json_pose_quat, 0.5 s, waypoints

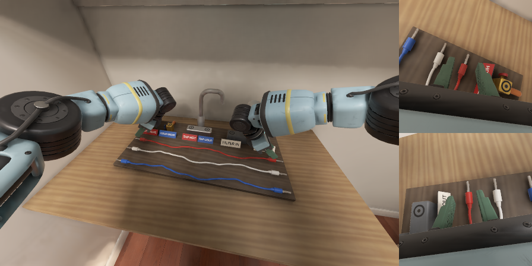R 528 -309 77, -11 -70 -71, -99 16 0, 40. L 666 241 91, 10 66 -75, 99 -7 7, 40. Base. Head -3 41. Camera 193 -4 480, 75 -4 -66, -5 -100 0
{"right": {"position": [0.528, -0.309, 0.077], "rotation": [0.291, 0.598, -0.704, 0.249], "gripper": 0.040}, "left": {"position": [0.666, 0.241, 0.091], "rotation": [0.217, -0.677, -0.645, -0.281], "gripper": 0.040}, "base": [0.000, 0.000, 0.000], "head": [-0.050, 0.722]}

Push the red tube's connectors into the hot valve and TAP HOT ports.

{"right": {"position": [0.528, -0.309, 0.074]}, "left": {"position": [0.671, 0.240, 0.073], "rotation": [0.229, -0.730, -0.567, -0.305]}}
